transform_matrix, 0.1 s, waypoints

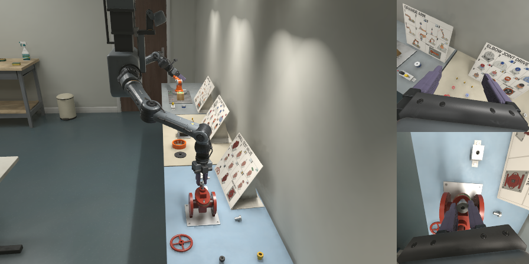R 418 -666 970, 0 0 -100, 97 26 0, 27. L 393 545 1209, 72 26 -64, 34 -94 0, 94. Base. Camera 224 -1958 1856, 12 90 -42, 99 -12 3
right matrix: -0.256 0.967 0.001 0.418 0.967 0.256 -0.004 -0.666 -0.004 0.000 -1.000 0.970; gripper: 0.027
left matrix: 0.601 0.343 0.722 0.393 0.222 -0.939 0.261 0.545 0.768 0.004 -0.641 1.209; gripper: 0.094
base: 0.000 0.000 0.000

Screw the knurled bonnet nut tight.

right matrix: -0.112 0.994 0.003 0.418 0.994 0.112 0.001 -0.666 0.000 0.004 -1.000 0.970; gripper: 0.037
left matrix: 0.600 0.348 0.721 0.393 0.225 -0.938 0.265 0.545 0.768 0.004 -0.640 1.208
